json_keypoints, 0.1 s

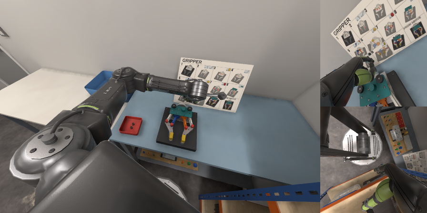R 1 -252 755, -43 -49 -76, 48 59 -65, 96, tips 15 -12 123, 21 106 124, 4 106 125, -13 107 122, -28 104 102. L 524 117 964, 0 0 -100, -92 -39 0, 0, tips 32 -78 95, 29 -110 121, 5 -40 64, -10 -38 58, -22 -38 55. Base. Head 33 49. Camera 86 42 1424, 55 36 -76, 55 -84 0
{"right": {"points": [53.1, -193.1, 846.3, -26.2, -286.1, 793.2, 29.2, -217.7, 717.6], "thumb": [15.0, -12.0, 123.1], "index": [21.1, 105.6, 124.2], "middle": [4.0, 106.3, 125.3], "ring": [-12.5, 106.7, 121.6], "little": [-28.1, 104.4, 102.2]}, "left": {"points": [523.7, 117.4, 1083.7, 514.9, 113.2, 963.7, 533.3, 121.0, 963.7], "thumb": [32.4, -78.2, 94.5], "index": [29.1, -110.2, 121.2], "middle": [5.3, -40.3, 63.8], "ring": [-10.0, -37.9, 58.4], "little": [-22.1, -37.8, 54.6]}, "base": [0.0, 0.0, 0.000], "head": [0.578, 0.857]}

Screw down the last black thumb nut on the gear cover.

{"right": {"points": [53.0, -192.9, 846.4, -26.3, -286.0, 793.3, 29.1, -217.7, 717.6]}, "left": {"points": [525.3, 116.6, 1084.1, 517.1, 111.9, 964.0, 535.4, 119.9, 964.1], "thumb": [32.3, -78.3, 94.4], "index": [29.7, -109.8, 121.6], "middle": [5.5, -40.3, 64.2], "ring": [-10.0, -38.0, 58.3], "little": [-21.6, -38.0, 55.0]}, "base": [-0.1, 0.1, 0.000], "head": [0.577, 0.856]}
